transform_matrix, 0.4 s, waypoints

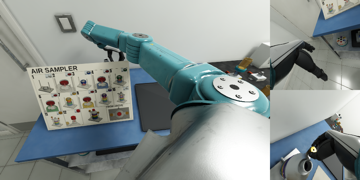R 574 -467 1001, 0 0 -100, -53 -85 0, 21, tips 14 28 124, 21 64 125, 5 65 125. L 365 196 892, -6 0 -100, -100 0 6, 96, tips 15 12 123, 21 -106 124, 4 -106 125. Base. Head -53 46. Camera 119 -64 1360, 42 -55 -72, -80 -61 0
right matrix: 0.846 -0.533 0.000 0.574 -0.533 -0.846 0.000 -0.467 0.000 0.000 -1.000 1.001; gripper: 0.021; thumb: 0.014 0.028 0.124; index: 0.021 0.064 0.125; middle: 0.005 0.065 0.125
left matrix: 0.000 -0.998 -0.060 0.365 -1.000 0.000 0.001 0.196 -0.001 0.060 -0.998 0.892; gripper: 0.096; thumb: 0.015 0.012 0.123; index: 0.021 -0.106 0.124; middle: 0.004 -0.106 0.125
base: 0.000 0.000 0.000
head: -0.919 0.801

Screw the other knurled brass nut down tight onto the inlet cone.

right matrix: 1.000 0.013 0.003 0.575 0.013 -1.000 -0.002 -0.467 0.003 0.002 -1.000 1.002; gripper: 0.025; thumb: 0.014 0.027 0.124; index: 0.021 0.066 0.125; middle: 0.004 0.067 0.125
left matrix: 0.000 -0.999 -0.053 0.365 -1.000 0.000 0.004 0.195 -0.004 0.053 -0.999 0.892
